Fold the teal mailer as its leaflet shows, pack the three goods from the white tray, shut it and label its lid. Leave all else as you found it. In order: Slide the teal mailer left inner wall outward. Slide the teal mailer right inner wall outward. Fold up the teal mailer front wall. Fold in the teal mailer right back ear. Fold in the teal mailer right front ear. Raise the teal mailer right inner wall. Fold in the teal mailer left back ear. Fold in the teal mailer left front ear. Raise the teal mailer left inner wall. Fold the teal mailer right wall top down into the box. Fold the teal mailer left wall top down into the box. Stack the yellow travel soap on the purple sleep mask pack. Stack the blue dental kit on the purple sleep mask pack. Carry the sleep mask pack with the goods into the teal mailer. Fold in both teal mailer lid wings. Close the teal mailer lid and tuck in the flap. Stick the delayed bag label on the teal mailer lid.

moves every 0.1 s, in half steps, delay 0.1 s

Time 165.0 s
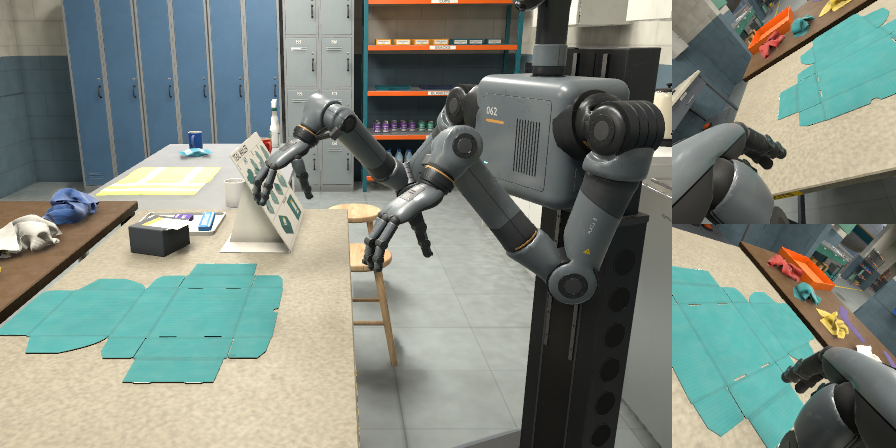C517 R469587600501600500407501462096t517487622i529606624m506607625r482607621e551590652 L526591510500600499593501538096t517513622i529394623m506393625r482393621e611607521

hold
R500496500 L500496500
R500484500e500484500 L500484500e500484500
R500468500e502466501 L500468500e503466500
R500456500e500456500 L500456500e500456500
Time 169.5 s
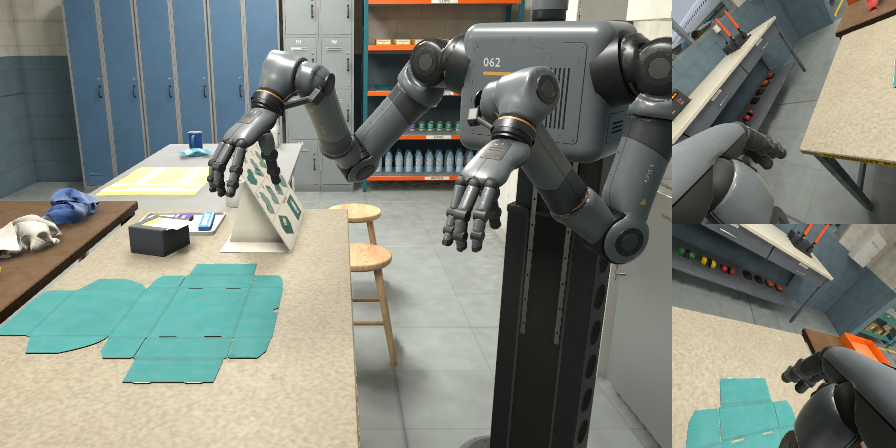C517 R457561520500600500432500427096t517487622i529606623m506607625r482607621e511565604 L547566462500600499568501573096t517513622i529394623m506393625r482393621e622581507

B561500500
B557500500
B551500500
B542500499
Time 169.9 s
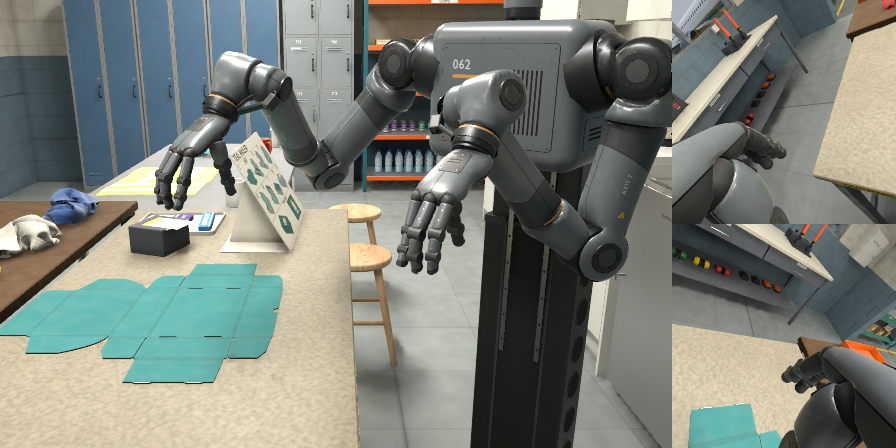C517 R437561499501600501432501427096t517487622i529606623m506607625r482607621e490565580 L527566440500600499568500573096t517513622i529394623m506393625r482393621e600581484

B531500499
B519500500
B506500498
B499500492
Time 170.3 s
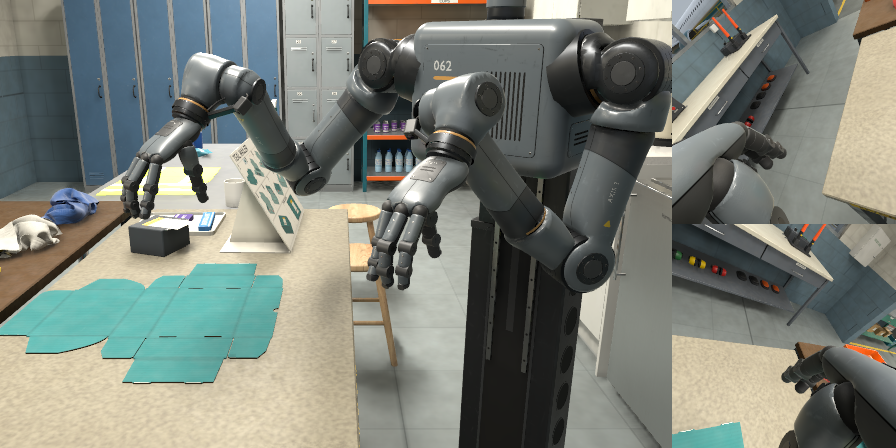C517 R430562492501600501432501427096t517487622i529606623m506607625r482607621e483565574 L520566434500600500568500573096t517513622i529394623m506393625r482393621e594581477

B499500480
R500498503 L500498503 B500500467
L494502501 B500500456
R494502501 B500500448
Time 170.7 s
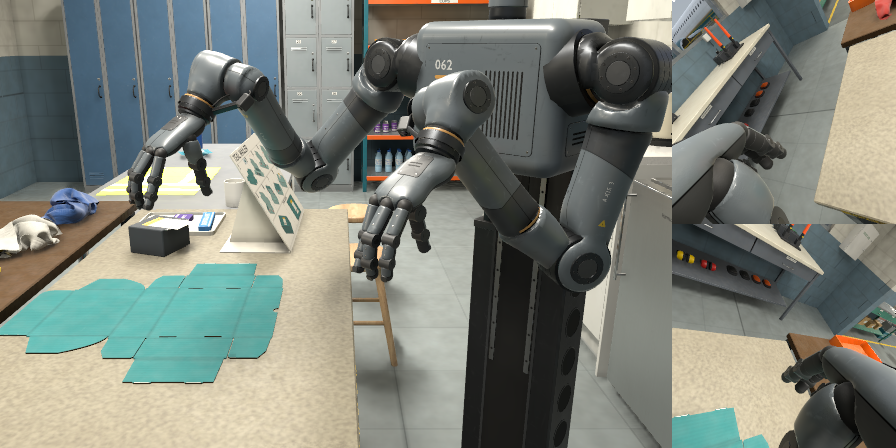C517 R429561503500600501427500432096t517487622i529606623m506607625r482607621e486565579 L515565439500600499573501568096t517513622i529394623m506393625r482393621e592581476

B500500440
B500500433
R503500502 B500500428
B500500425
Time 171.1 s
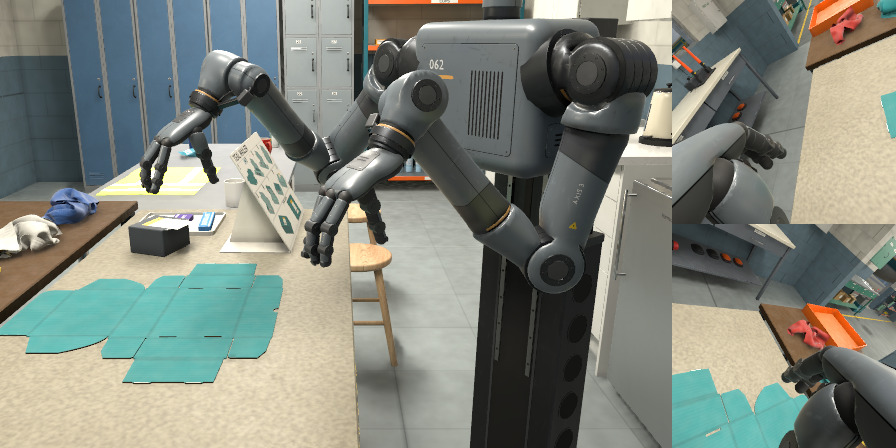C517 R427561537500600500414501449096t517487622i529606623m506607625r482607621e501565600 L497566455500600499586501551096t517513622i529394623m506393625r482393621e579581475

L497500500 B500500423
B500500423
R502498501 B500500425
B500500428
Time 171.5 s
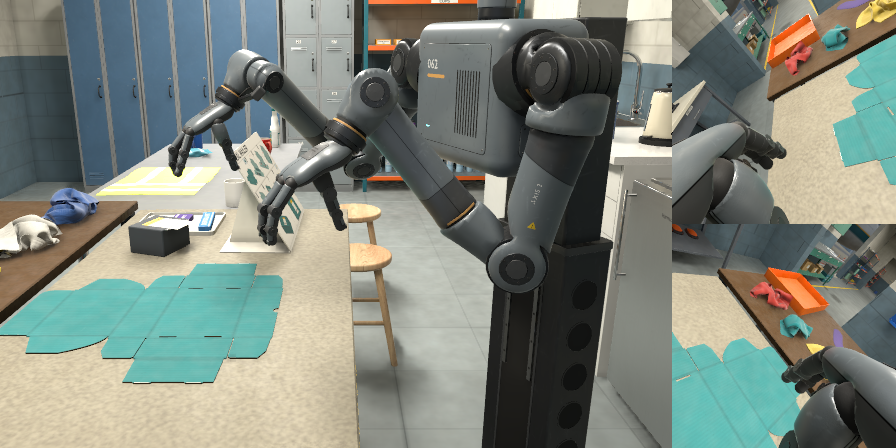C517 R433561572501600500404501471096t517487622i529606623m506607625r482607621e520565616 L482566477500600499596501529096t517513622i529394623m506393625r482393621e567581477

B500500434
B500500442
R500500497 B500500451
L500500497 B500500461
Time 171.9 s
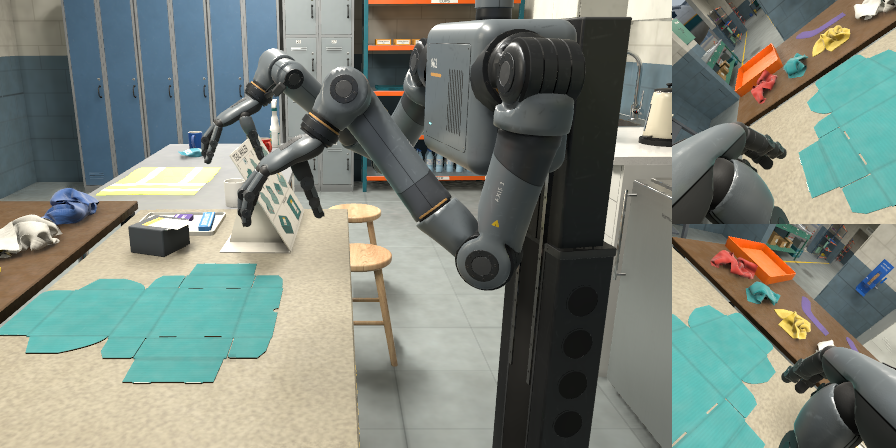C517 R444561598501600500401501489096t517487622i529606623m506607625r482607621e537565625 L474566495499600499599501511096t517513622i529394623m506393625r482393621e558581480

L501500496 B500500472
R500500497 B500500483
R498500496
hold
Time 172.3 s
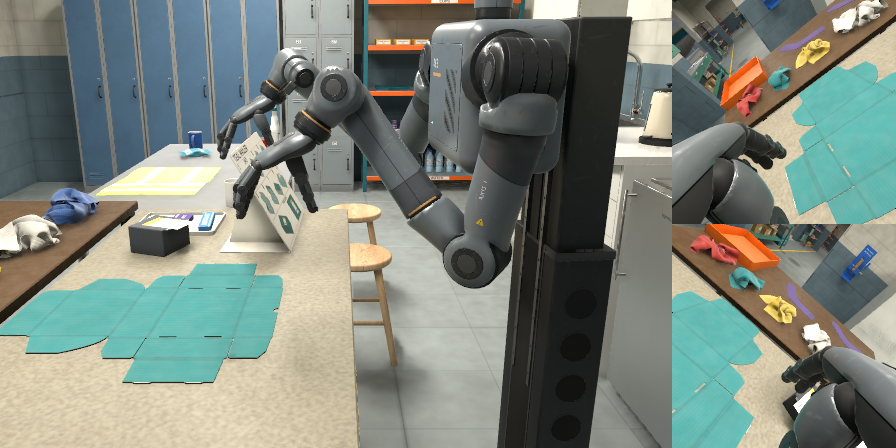C517 R449561606500600500400500495096t517487622i529606623m506607625r482607621e543565628 L473565501499600499600501505096t517513622i529394623m506393625r482393621e555581481

hold
L501500498
hold
hold
